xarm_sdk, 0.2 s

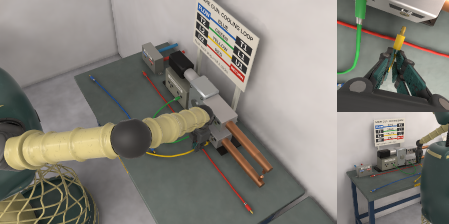R 782 -414 65, -1 0 -100, -1 -100 0, 9. Camera 228 -1034 1321, 34 54 -78, 85 -52 1
arm.set_servo_cartesian([782.4, -414.0, 65.2, 179.9, 0.6, -0.8])
arm.set_gripper_position(70)

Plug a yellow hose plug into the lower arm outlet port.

arm.set_servo_cartesian([790.7, -409.1, 65.7, 179.9, 0.6, -0.8])
arm.set_gripper_position(0)
